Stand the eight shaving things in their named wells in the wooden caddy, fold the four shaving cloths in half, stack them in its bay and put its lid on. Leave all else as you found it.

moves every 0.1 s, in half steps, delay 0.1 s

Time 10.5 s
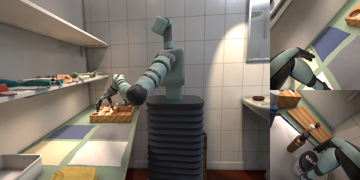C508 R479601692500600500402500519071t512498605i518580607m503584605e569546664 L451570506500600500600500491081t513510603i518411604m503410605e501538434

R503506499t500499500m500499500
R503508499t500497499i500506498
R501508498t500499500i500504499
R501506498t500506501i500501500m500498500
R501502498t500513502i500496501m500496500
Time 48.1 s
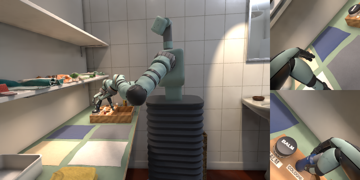C508 R416584602500600500400500505025t514520605i518557605m504558605e508546629 L451570505500600500600500491081t513510603i518411604m503410605e501538434

R503508499
R503506502
R503506502
R502506501
R503504499
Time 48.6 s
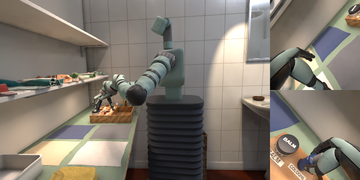C508 R416587602500600500400500505025t514520605i518557605m504558605e509546628 L451570505500600500600500491081t513510603i518411604m503410605e501538434

hold
R502500501
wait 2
R503500502t500513497i500492498m500495498
Rt500504499i500497499m500498499
Rt500499500i500501500m500501500
Rt500499500i500501500m500501500
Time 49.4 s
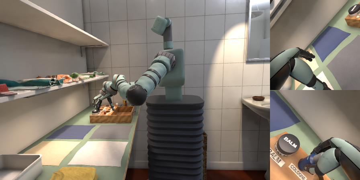C508 R416588601500600500400500505026t514519605i518557605m504558605e509547628 L451570505500600500600500491081t513510603i518411604m503410605e501538434

Rt500498500i500502500m500502500
Rt500498500i500502500m500503500
Rt500495500i500506500m500506500
Rt500493500i499509500m500508500
Rt499495500i499507500m500506500
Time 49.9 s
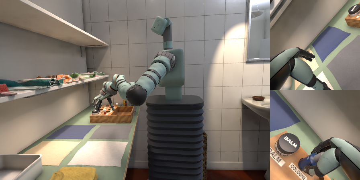C508 R416588602500600500400500505035t513515605i518562605m503563605e509547628 L451570505500600500600500491081t513510603i518411604m503410605e501538434

hold
hold
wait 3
R502488501
R503476499i500501500
R503458499
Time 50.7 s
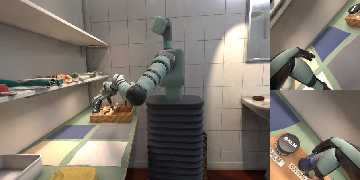C508 R416588602500600500400500505044t513511605i517567605m503568605e509547628 L451570505500600500600500491081t513510603i518411604m503410605e501538434

R503440502t500499500i500502500m500501500
R511430509500502500500
R522432517t500498500i500502500m500502500
R542456531500502500500t500498500m500502500
R560484545500504500500t500497500i500502500m500503500
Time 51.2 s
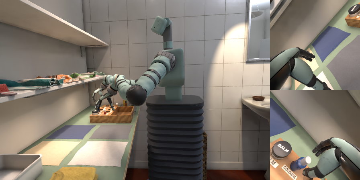C508 R418572603499600500400499506046t513510605i517569605m503569605e509544632 L451570505500600500600500491081t513510603i518411604m503410605e501538434

R567500553501506498500
R570504555499506497500t500498500i500502500m500502500
R571504553498504499500t500498500i500502500m500502500
R567506551500504500500t500497500i500503500m500502500
R567510551501504498500m500502500
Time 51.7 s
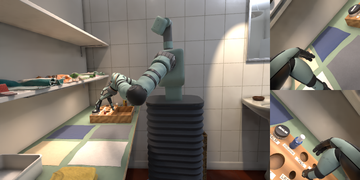C508 R436571617499600500400499510052t512507605i517572605m503572605e524550644 L451570505500600500600500491081t513510603i518411604m503410605e501538434

R567512551499504497500t500497500i500502500m500503500
R567514553499504497500i500502500
R566514555501504498500t500497500i500503500m500503500
R567516553
R567516553500504500500t500497500i500503500m500503500
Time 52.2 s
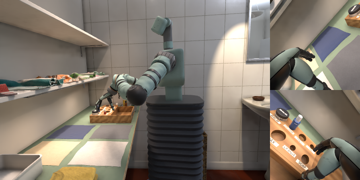C508 R454575631500600500401500514059t512504605i518575605m503575605e543552654 L451570505500600500600500491081t513510603i518411604m503410605e501538434

R565516552m500502500
R565516552501504498500t500497500i500502500m500503500
R563516551
R563518551500502500500t500497500i500502500m500502500
R563518551500504500500i500502500
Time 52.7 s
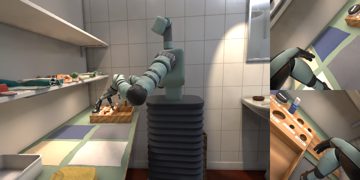C508 R471580646500600500401500517066t512500605i518578605m503579605e565549661 L451570505500600500600500491081t513510603i518411604m503410605e501538434

R561522550i500502500m500502500
R548534538
R534546526500502500500
R518548512
R505540503
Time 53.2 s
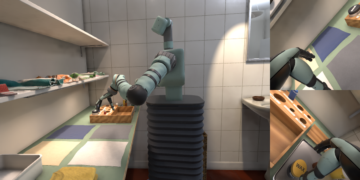C508 R485589658499600500402499519070t512498605i518580605m503581605e582547661 L451570506500600500600500491081t513510603i518411604m503410605e501538434

R501528498501500498500
R501514498
hold
hold
hold
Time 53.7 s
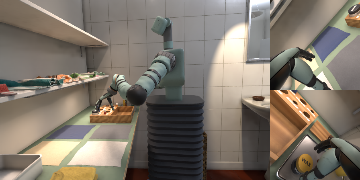C508 R486597659500600500402500519070t512498605i518580605m503581605e582549659 L451570506500600500600500491081t513510603i518411604m503410605e501538434

R501498498
hold
R503500499
R503504499
R501510498m500499500
R501516498t500502500i500499500m500498500
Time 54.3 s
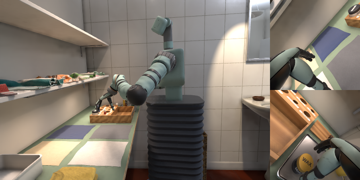C508 R486598659500600500402500519070t512498605i518580605m503581605e582550658 L451570505500600500600500491081t513510603i518411604m503410605e501538434

R503518499t500504500i500497500
R503520499t500501500i500498500m500498500
R501516498t500503500i500498500
R501512498t500499500i501500500
R501508498i501500500
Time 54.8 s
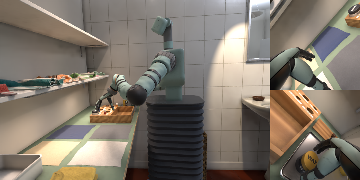C508 R486604658500600500402500519065t513501605i518578605m503579605e582552656 L451570505500600500600500491081t513510603i518411604m503410605e501538434

R503502499t500499500i500501500
R503498499i499500500
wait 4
R501498498
hold
R501496498
hold
hold
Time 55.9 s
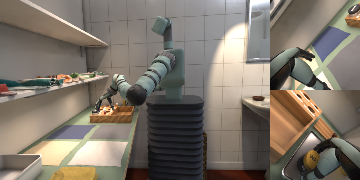C508 R486605658500600500402500519066t512500605i517578605m503578605e582553656 L451570505500600500600500491081t513510603i518411604m503410605e501538434

Rt500502500i500497500m500497500
Rt500507500i500492500m500492500
Rt500511500i500488500m500488500
Rt500511500i500488500m500488500
Rt500510500i500495500m500495500
Rt500503500i500495500m500495500
Ri500498500m500499500
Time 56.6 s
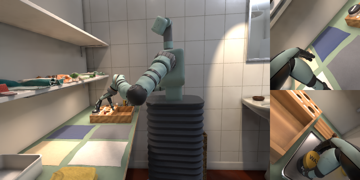C508 R486605658500600500402500519043t513510605i517565605m503566605e582553656 L451570505500600500600500491081t513510603i518411604m503410605e501538434

Rt501508499i500493499m500496499
Rt501516498i500490499m500495499
Ri500490498
Rt501518497i500488498m500493498
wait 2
R503488499m501493499
R503476499
R501456498
R501438498
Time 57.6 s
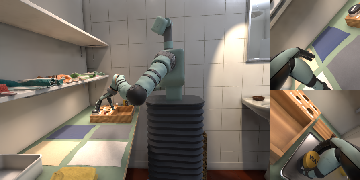C508 R486602658500600500402500519042t513511605i518565605m503565605e582552657 L451570506500600500600500491081t513510603i518411604m503410605e501538434

R501426498
R497420494
R483428477
R468446459500498500500
R455470445500496500500
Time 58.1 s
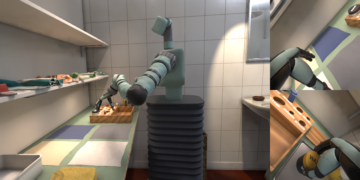C508 R483583655500600500402500519042t513511605i518565605m504565606e580545663 L451570506500600500600500491081t513510603i518411604m503410605e501538434

R450488438500496500500e434530486
R448494434499496502500
R448496434499496502500
R449498435500496500500
R449498435500496500500
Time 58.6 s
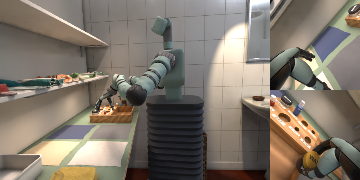C508 R467581636500600500401500515042t513511605i518565605m504565606e558553658 L451570505500600500600500491081t513510603i518411604m503410605e501538434

R448496437499496502500
R448496437499496502500
R449498435500496500500
R449498435500496500500
R449498435499496502500
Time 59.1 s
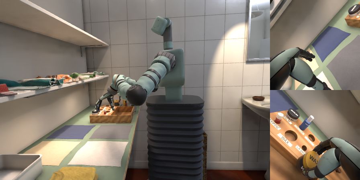C508 R454582619501600500401501512042t513511605i518565605m504565606e543556650 L451570505500600500600500491081t513510603i518411604m503410605e501538434

R450498438499496502500
R453502441
R458506449499498502500
R467512461
R476514473
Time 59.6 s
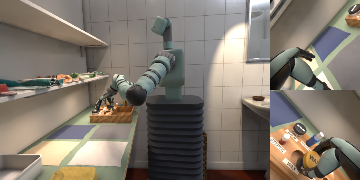C508 R440583603500600500400500509042t513511605i518565605m504565606e527557638 L451570505500600500600500491081t513510603i518411604m503410605e501538434

R484510484
R493506492
R499502497
hold
hold
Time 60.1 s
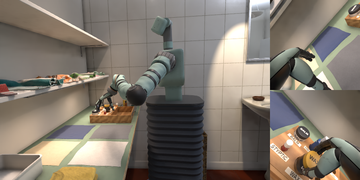C508 R437586600500600500400500509042t513511605i518565605m504565606e524557634 L451570505500600500600500491081t513510603i518411604m503410605e501538434

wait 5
R502498501
hold
R502500501
R502502501
R502506501
R502506501
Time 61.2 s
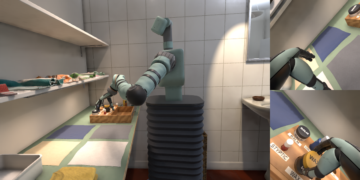C508 R436587600500600500400500509042t513511605i518565605m504565606e524557634 L451570505500600500600500491081t513510603i518411604m503410605e501538434

R502506501
R502508501
R503508499
R504508500
R503508502
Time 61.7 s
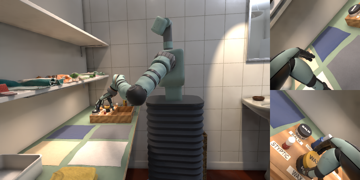C508 R436590600500600500400500509042t513511605i518565605m504565606e525558634 L451570505500600500600500491081t513510603i518411604m503410605e501538434

R502508501
R503506499
R503506499
R502508501
R502508501
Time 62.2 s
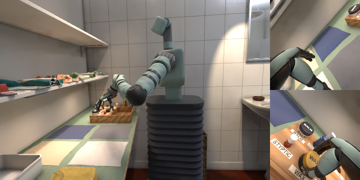C508 R436593600500600500400500509041t513511605i518565605m504565606e525558633 L451570505500600500600500491081t513510603i518411604m503410605e501538434

R502504501
R502502501
hold
R503500499
hold
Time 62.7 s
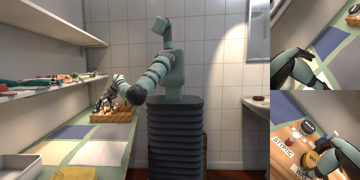C508 R436595600500600500400500509042t513511605i518565605m504565606e525558633 L451570505500600500600500491081t513510603i518411604m503410605e501538434

hold
Rt502513499i499491499m500494499
Rt500504500i500497500m500498500
Rt500499500i500501500m500501500
Rt500499500i500501500
R503500502t500498500i500502500m500502500
Rt500498500i500502500m500503500
Rt500495500i500507500m500507500
Rt500495500i500508500m500508500
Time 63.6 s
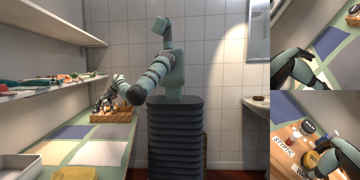C508 R436595600500600500400500509047t513508605i518567606m503568606e526559633 L451570505500600500600500491081t513510603i518411604m503410605e501538434

Rm500506500
Rt500499500i500503500m500502500
hold
hold
R502488501
R502476501
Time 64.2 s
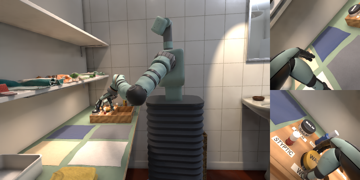C508 R437595600500600500400500509058t513504605i518575606m503575606e526559633 L451570505500600500600500491081t513510603i518411604m503410605e501538434

R502460501
R502444501
R506434510
R510432524501502498500
R516450545500506500500
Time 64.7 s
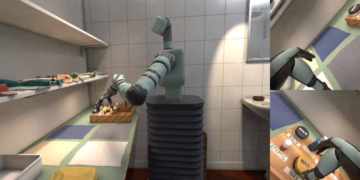C508 R437584601500600500400500509058t513504605i518575606m503575606e524557634 L451570505500600500600500491081t513510603i518411604m503410605e501538434

R523476566500508500500t500499500m500501500
R524490575500508500500
R525494578500508500500
R526496576501508498500
R526496576501508498500i500501500e534486542
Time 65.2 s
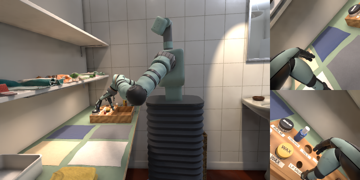C508 R442577618500600500401500516059t513503605i518575606m503575606e530555644 L451570505500600500600500491081t513510603i518411604m503410605e501538434

R524496575500510500500
R524496575500510500500
R526496576500508500500
R526496576502508501500t500499500m500501500
R526494576502510501500
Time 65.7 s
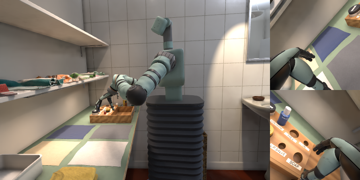C508 R448577640500600499403500524060t513503605i518576606m503575606e540552654 L451570505500600500600500491081t513510603i518411604m503410605e501538434

R525494574500510500500
R525496574501508498500
R524496575501508498500i500501500
R524496575500508500500
R524494575502508501500t500499500
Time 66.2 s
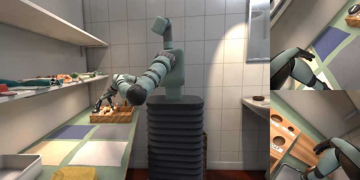C508 R455576663500600500405500532061t513503605i518576606m503576606e551546662 L451570505500600500600500491081t513510603i518411604m503410605e501538434

R527494575502510501500
R527496575500510500500m500501500
R525496574500508500500
R523494574502506501500t500499500i499501500
R522496576502506501500
